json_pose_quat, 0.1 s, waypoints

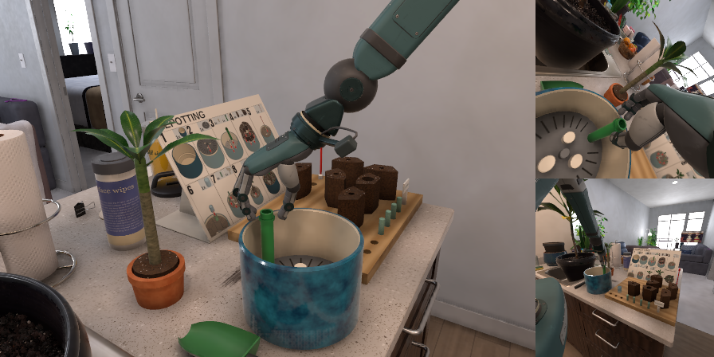R 421 484 1079, 9 2 -100, 55 83 6, 35, tips 15 22 124, 24 72 125, 6 72 125. Base. Camera -84 759 1358, 82 -45 -36, -49 -87 -3
{"arm": {"position": [0.421, 0.484, 1.079], "rotation": [0.039, 0.289, 0.956, 0.021], "gripper": 0.035, "thumb": [0.015, 0.022, 0.124], "index": [0.024, 0.072, 0.125], "middle": [0.006, 0.072, 0.125]}, "base": [0.000, 0.000, 0.000]}

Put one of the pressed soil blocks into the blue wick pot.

{"arm": {"position": [0.424, 0.482, 1.092], "rotation": [0.038, 0.288, 0.957, 0.022], "gripper": 0.050, "thumb": [0.015, 0.011, 0.125], "index": [0.024, 0.083, 0.125], "middle": [0.006, 0.083, 0.125]}}
